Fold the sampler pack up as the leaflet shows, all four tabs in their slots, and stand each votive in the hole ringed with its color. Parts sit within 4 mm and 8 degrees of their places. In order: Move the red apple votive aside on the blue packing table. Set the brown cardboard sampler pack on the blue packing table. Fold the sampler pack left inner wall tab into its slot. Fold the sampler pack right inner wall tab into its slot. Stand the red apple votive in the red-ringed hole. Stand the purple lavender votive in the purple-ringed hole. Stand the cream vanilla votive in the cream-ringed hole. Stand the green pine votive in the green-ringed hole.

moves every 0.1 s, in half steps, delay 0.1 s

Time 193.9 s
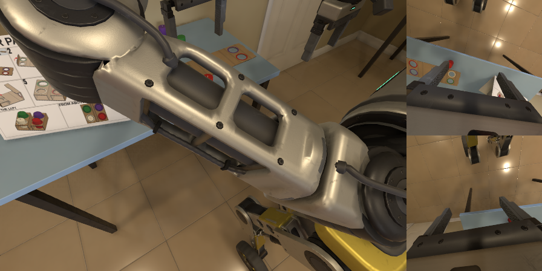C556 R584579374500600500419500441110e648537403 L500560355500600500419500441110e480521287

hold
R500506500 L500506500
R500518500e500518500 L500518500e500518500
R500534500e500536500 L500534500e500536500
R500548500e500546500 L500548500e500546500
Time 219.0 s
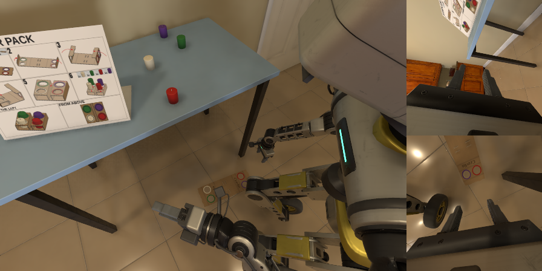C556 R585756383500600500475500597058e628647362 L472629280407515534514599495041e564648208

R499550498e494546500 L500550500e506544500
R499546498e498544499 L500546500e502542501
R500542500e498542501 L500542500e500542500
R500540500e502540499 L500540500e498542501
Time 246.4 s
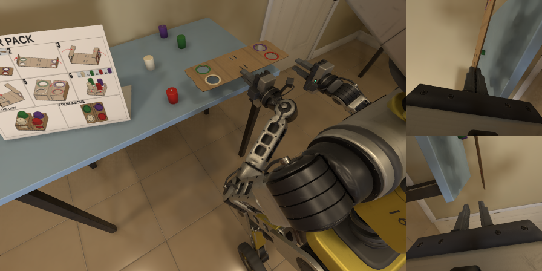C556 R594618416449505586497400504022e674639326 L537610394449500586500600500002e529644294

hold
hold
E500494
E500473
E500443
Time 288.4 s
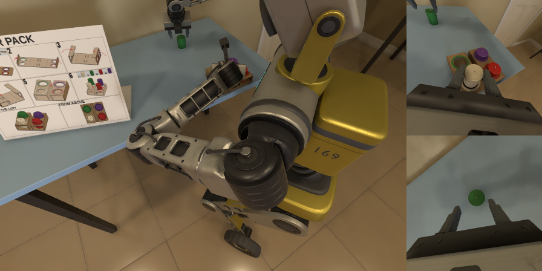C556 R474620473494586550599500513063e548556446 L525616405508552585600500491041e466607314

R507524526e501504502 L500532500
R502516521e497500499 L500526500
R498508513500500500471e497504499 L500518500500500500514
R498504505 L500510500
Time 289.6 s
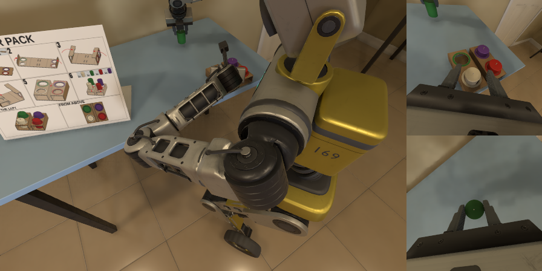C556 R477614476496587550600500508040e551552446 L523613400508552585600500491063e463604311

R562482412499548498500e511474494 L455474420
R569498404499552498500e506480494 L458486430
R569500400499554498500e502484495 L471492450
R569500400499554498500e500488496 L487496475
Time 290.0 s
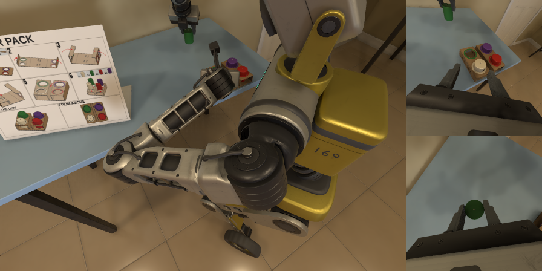C556 R490609457512587548597501474040e553548445 L515607385508552585600500491063e456601295

R569500400499552498500e497490495
R569500400499552498500e497490495 L500500500
R568502398499554498500e494488494
R567502396499554498500
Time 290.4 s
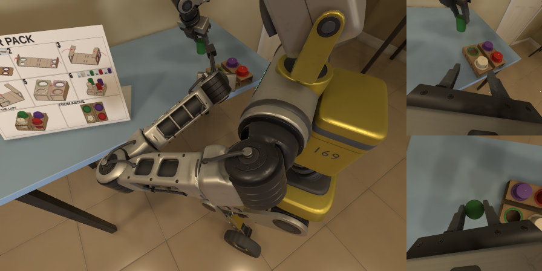C556 R504609437530587540580500440040e552545444 L514607383508552585600500491063e456601294

R565506402500550500500
R548516429500536500500
R526526459499522498500
R510522481
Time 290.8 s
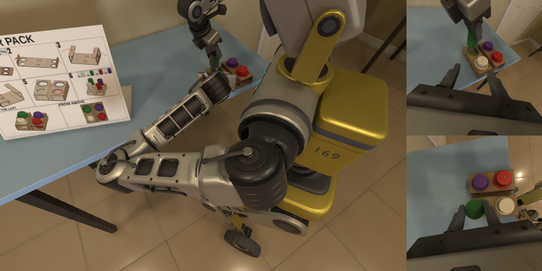C556 R516611419540587530559501419040e551546443 L514607383508552585600500491063e456601294

hold
R502500499498502501500
hold
R498500501500500500500
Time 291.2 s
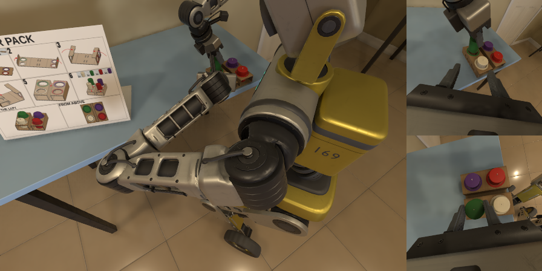C556 R517613418541587528556500417040e551546444 L514607383508552585600500491063e456601294

hold
R502506499
R504514498
R502522499
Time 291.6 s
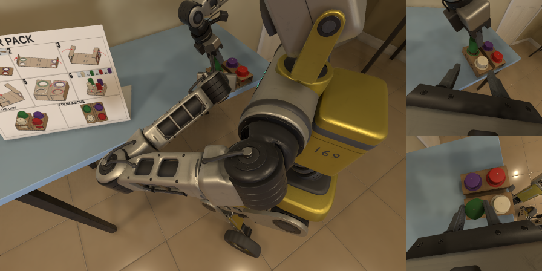C556 R517614418541587528556500417040e550547444 L514607383508552585600500491063e456601294

R500528500
R501532502
R500532500e491508500
R500526500
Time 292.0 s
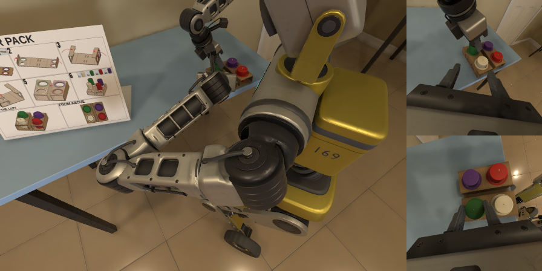C556 R517620418541587528556500417040e548550444 L514607383508552585600500491063e456601294

R500518500500500500514
hold
R500502500
hold
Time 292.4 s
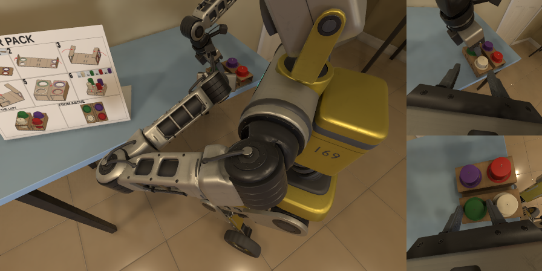C556 R517624418542587528556500417054e548550444 L514607383508552585600500491063e456601294

R499496498
R495474496
R492450498500500500503
R495434516
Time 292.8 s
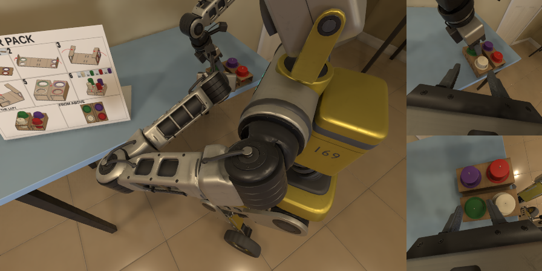C556 R516618417541587528556500417057e548548443 L514607383508552585600500491063e456601294

R502432542500500500503
R516440577e564486514
R526452604
R532460619
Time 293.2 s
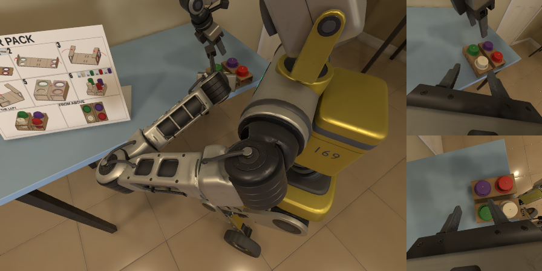C556 R519605432541587528556500417060e561546446 L514607383508552585600500491063e456601294

R533464616500500500504
R527470592
R519478565e530502502
R507490535
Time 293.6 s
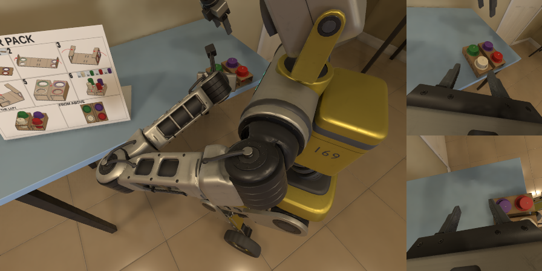C556 R524599452541587527556499417064e573549449 L514607383508552585600500491063e456601294

R502496512
hold
hold
hold
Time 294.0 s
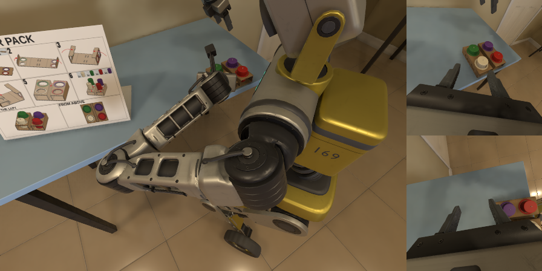C556 R525598454541587527556499417064e573548449 L514607383508552585600500491063e456601294

hold
hold
hold
hold
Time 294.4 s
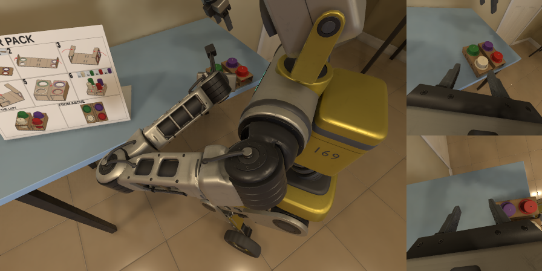C556 R525598454541587528556500417064e573548449 L514607383508552585600500491063e456601294

hold
hold
hold
hold
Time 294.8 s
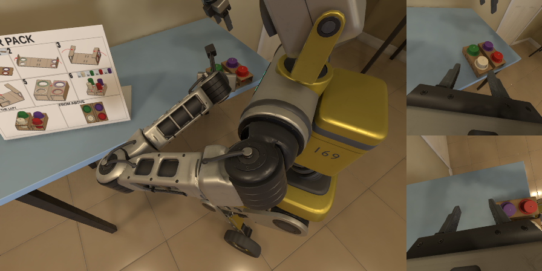C556 R525599454541587528556500417064e573548449 L514607383508552585600500491063e456601294

done
